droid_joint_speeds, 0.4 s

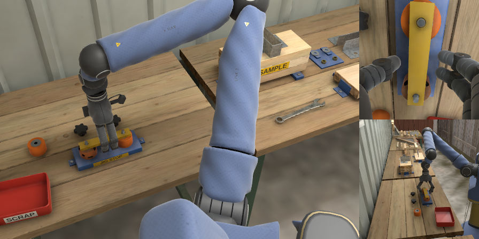R joints 5 127 3 130 -70 32 10, 475 -518 73, 0 0 -100, -58 81 0, 57, tips 0 -41 176, 15 39 178, -15 39 178. Torso joints 460. Base. Camera 63 290 1035, 14 -69 -71, -98 -20 0

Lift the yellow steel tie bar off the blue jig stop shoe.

[0.00, 0.00, 0.00, 0.00, 0.00, 0.00, 0.00, 0.72, 0.000, 0.023, 0.000, 0.000, -0.024, 0.000, 0.000, -0.024, 0.000, 0.000, 0.000, 0.000, 0.000]
